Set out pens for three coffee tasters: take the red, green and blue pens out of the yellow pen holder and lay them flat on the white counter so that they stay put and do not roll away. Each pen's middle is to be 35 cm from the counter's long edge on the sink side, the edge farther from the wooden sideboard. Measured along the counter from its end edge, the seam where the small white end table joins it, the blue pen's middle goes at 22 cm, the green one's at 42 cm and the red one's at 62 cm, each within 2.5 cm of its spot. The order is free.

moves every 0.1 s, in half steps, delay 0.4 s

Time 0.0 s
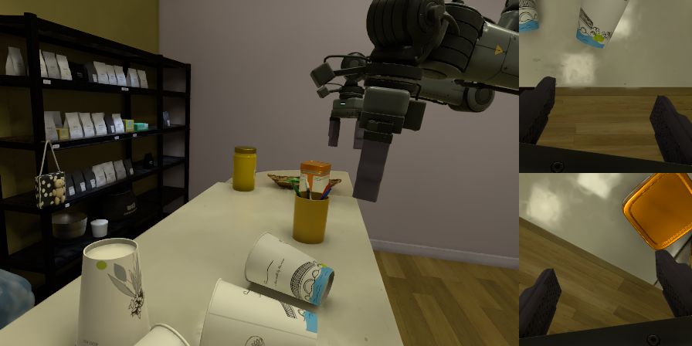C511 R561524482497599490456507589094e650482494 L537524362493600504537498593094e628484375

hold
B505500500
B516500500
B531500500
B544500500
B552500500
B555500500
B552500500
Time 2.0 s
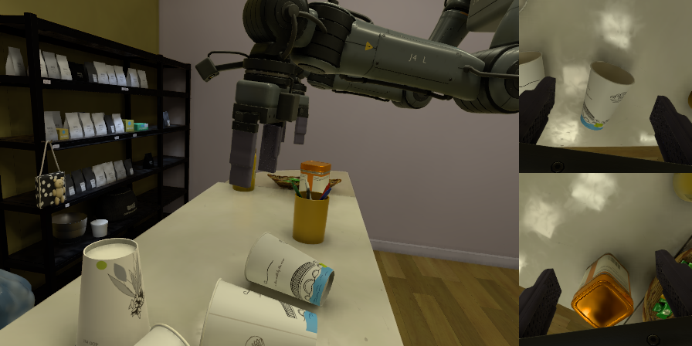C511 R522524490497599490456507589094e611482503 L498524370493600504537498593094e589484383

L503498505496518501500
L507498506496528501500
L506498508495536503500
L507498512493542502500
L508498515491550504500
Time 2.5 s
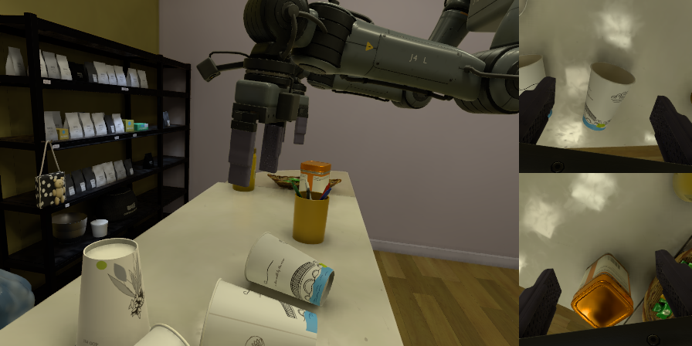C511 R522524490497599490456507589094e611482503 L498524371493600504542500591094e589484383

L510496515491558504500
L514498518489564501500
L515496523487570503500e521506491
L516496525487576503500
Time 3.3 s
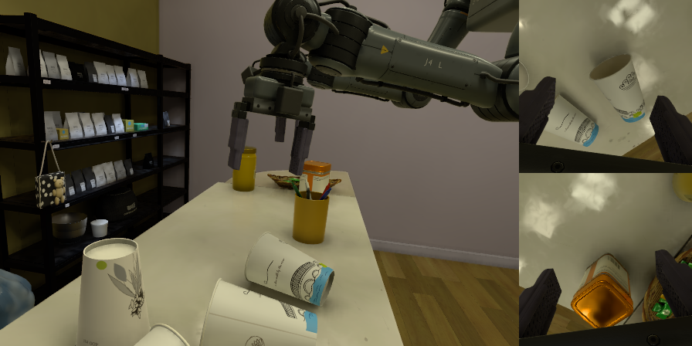C511 R522524490497599490456507589094e611482503 L503523377489599496595512530094e596486383

L529494537480596497500e532506496
L531492539480598497500e534506497
L533492540480598497500e534506497
L535492540480598497500e534506499
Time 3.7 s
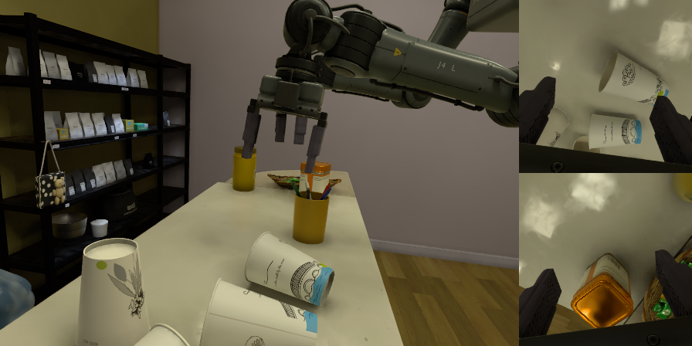C511 R522524490497599490456507589094e611482503 L507521384485599492592511463094e603488382

L535492540480598497500e534504499
L536492543478598496500e534502499
L539490541478596496500e534502499
L540490542478592498500
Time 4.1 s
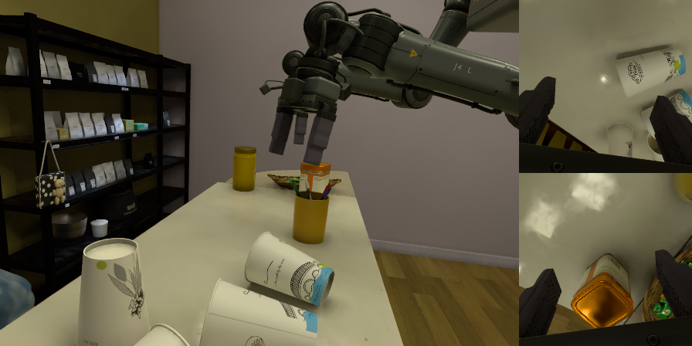C511 R522524490497599490456507589094e611482503 L515520393480597489541498409094e610489381

L541490540478588498500
L540490538480584499500e531500502
L538488537482580499500e529500500
L537488533482576499500e527500499
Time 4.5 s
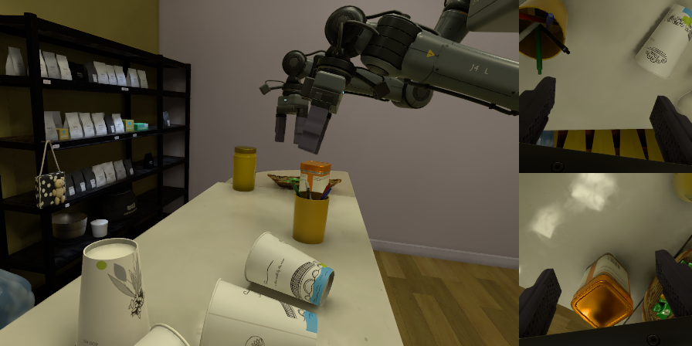C511 R522524490497599490456507589094e611482503 L523517402474596490467482407094e618490380

L535490530482570499500e525498500
L532490527484564500500e523498500
L529490524485556500500e521498499
L527492522485550500500e518498501
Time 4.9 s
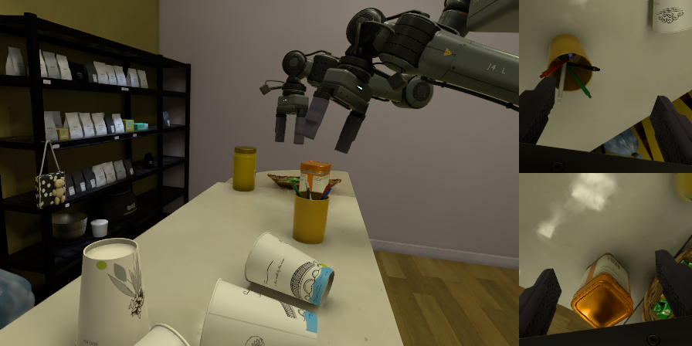C511 R522524490497599490456507589094e611482503 L532515411469595493419470449094e625490379

L524492519487542501500
L519494515491534502500
L516494510493528502500
L512496508496520501500
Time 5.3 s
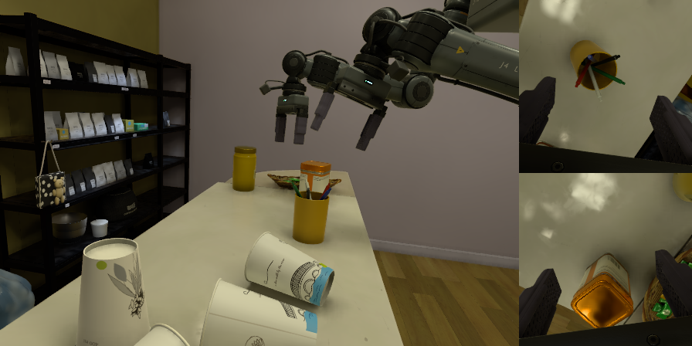C511 R522524490497599490456507589094e611482503 L539513417467594496406466496094e630490379

L507498504496512499500
L501498502498504499500
hold
L500500500
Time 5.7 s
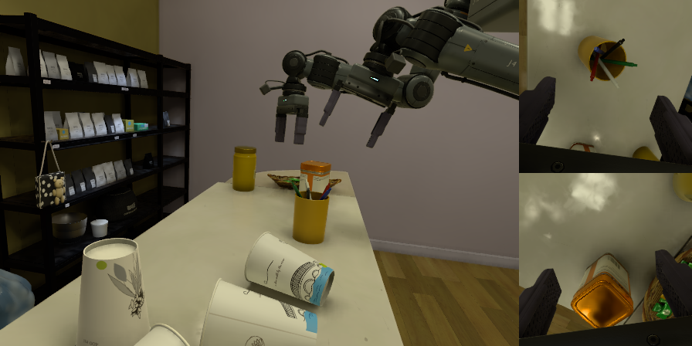C511 R522524490497599490456507589094e611482503 L543511420464593498409466523094e633489378

hold
L500502500500500500460
L500512500500500500460
L498528499500500500460
L494548498
L492566500502500501460
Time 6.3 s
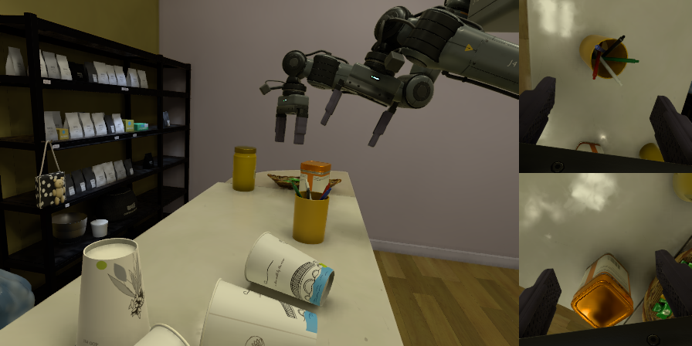C511 R522524490497599490456507589094e611482503 L544511420465594498410466526094e634489379

L490562499502500501460
L490548499500500500473
L494528500
hold
